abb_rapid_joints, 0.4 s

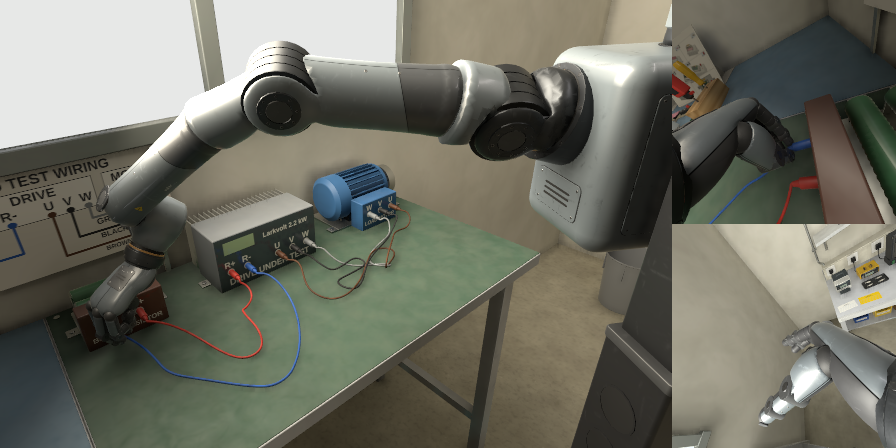R joints 6 86 51 122 -100 92 -56, 451 -305 566, 76 52 -39, 42 -85 -32, 96, tips 17 -13 122, 29 106 123, 6 107 125, -18 107 121. L joints 27 104 -93 57 -78 48 -68, 187 829 52, 10 10 -99, 77 -63 1, 3, tips 17 -35 124, 24 -55 125, 6 -54 126, -13 -40 67. Torso joints 676. Base. Camera -474 518 566, 88 -11 -46, -14 -99 -3
T_ROB_R: MoveAbsJ [5.8,86.1,51.0,121.7,-99.6,91.8,-56.0], vmax, fine, tool0;
T_ROB_R: g_MoveTo 96.0;
T_ROB_R: Set_thumb [16.8,-12.7,121.9];
T_ROB_R: Set_index [29.1,106.0,123.5];
T_ROB_R: Set_middle [5.6,107.0,124.6];
T_ROB_R: Set_ring [-18.0,106.8,121.1];
T_ROB_L: MoveAbsJ [26.9,103.9,-92.7,56.6,-78.0,47.5,-67.6], vmax, fine, tool0;
T_ROB_L: g_MoveTo 2.9;
T_ROB_L: Set_thumb [16.6,-34.9,123.6];
T_ROB_L: Set_index [24.2,-54.9,124.8];
T_ROB_L: Set_middle [5.6,-53.7,126.0];
T_ROB_L: Set_ring [-13.1,-40.3,66.7];
Set_torso [675.6];
Set_base [0.0,0.0,0.0];

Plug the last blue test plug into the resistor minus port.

T_ROB_R: MoveAbsJ [5.8,86.5,50.6,121.6,-99.6,91.5,-55.9], vmax, fine, tool0;
T_ROB_L: MoveAbsJ [27.8,101.6,-91.9,53.0,-77.8,49.2,-69.1], vmax, fine, tool0;
T_ROB_L: g_MoveTo 0.0;
T_ROB_L: Set_thumb [21.0,-69.8,107.5];
T_ROB_L: Set_index [23.2,-36.5,116.7];
T_ROB_L: Set_middle [5.6,-34.9,115.0];
T_ROB_L: Set_ring [-13.1,-40.3,63.7];
Set_base [-0.1,0.0,0.1];
